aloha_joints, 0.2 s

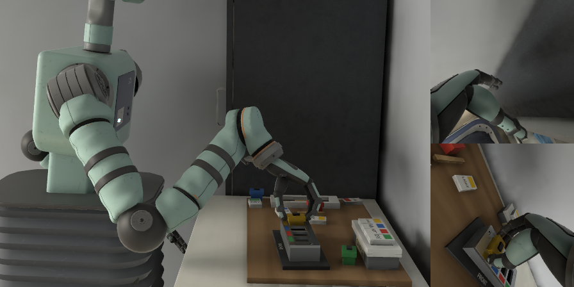R joints 32 32 -13 121 56 -130 63, 498 -267 924, 5 -34 -94, 100 7 2, 34, tips 12 15 104, 18 61 105, 3 62 105. L joints -50 -4 -7 118 23 -26 84, 200 216 673, 63 -58 -51, -28 -79 54, 81, tips 13 10 103, 18 -89 104, 3 -89 105. Torso joints 238. Base. Camera 417 -1433 1301, -7 98 -20, 100 7 0
[-0.864, -0.062, -0.122, 2.057, 0.409, -0.456, 1.465, 1.00, 0.013, 0.010, 0.103, 0.018, -0.089, 0.104, 0.003, -0.089, 0.105, 0.558, 0.557, -0.232, 2.112, 0.973, -2.265, 1.094, 0.42, 0.012, 0.015, 0.104, 0.018, 0.061, 0.105, 0.003, 0.062, 0.105, 0.238, 0.000, 0.000, 0.000]

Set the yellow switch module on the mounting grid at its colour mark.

[-0.864, -0.062, -0.122, 2.056, 0.409, -0.455, 1.465, 1.00, 0.013, 0.010, 0.103, 0.018, -0.089, 0.104, 0.003, -0.089, 0.105, 0.581, 0.530, -0.211, 2.125, 1.015, -2.337, 1.121, 0.63, 0.012, 0.005, 0.104, 0.018, 0.072, 0.105, 0.003, 0.073, 0.105, 0.238, 0.000, 0.000, 0.000]
